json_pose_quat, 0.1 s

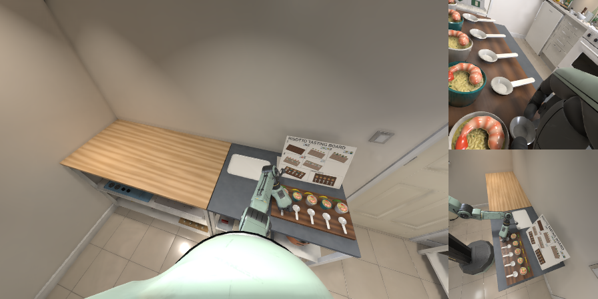R 569 -224 27, 7 -14 -99, -75 -66 4, 19, tips 23 30 129, 23 81 131, 8 54 76, -13 52 68. Base. Camera 107 21 939, 66 18 -73, 26 -96 0
{"arm": {"position": [0.569, -0.224, 0.027], "rotation": [0.048, 0.909, -0.410, 0.058], "gripper": 0.019, "thumb": [0.023, 0.030, 0.129], "index": [0.023, 0.081, 0.131], "middle": [0.008, 0.054, 0.076], "ring": [-0.013, 0.052, 0.068]}, "base": [0.000, 0.000, 0.000]}

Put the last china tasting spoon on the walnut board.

{"arm": {"position": [0.568, -0.224, 0.026], "rotation": [0.049, 0.909, -0.410, 0.058], "gripper": 0.004, "thumb": [0.023, 0.033, 0.128], "index": [0.023, 0.078, 0.130]}}
